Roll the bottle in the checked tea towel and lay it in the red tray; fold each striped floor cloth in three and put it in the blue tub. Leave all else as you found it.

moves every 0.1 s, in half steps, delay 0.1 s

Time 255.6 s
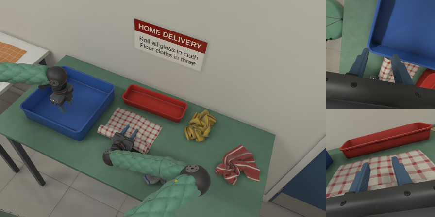C551 R484808462542511590591500458044e550735353 L403765456500600500534500594046e278707444

hold
hold
hold
R501492497
R500484496
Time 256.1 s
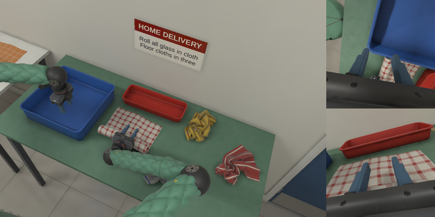C551 R484808462542511590591500458044e550735353 L403765456500600500534500594046e278707444

R500478494
R497478486
R487484467
R478490450e499508498
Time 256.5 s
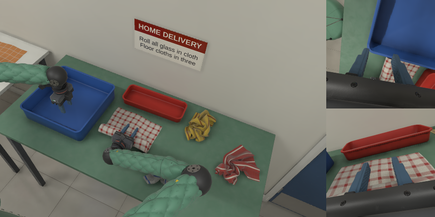C551 R484805461542511590591500458044e551733352 L403765456500600500534500594046e278707444

R474496446e498508501
R476498451e496512501
R485508467e496516501
R493514483e493516505
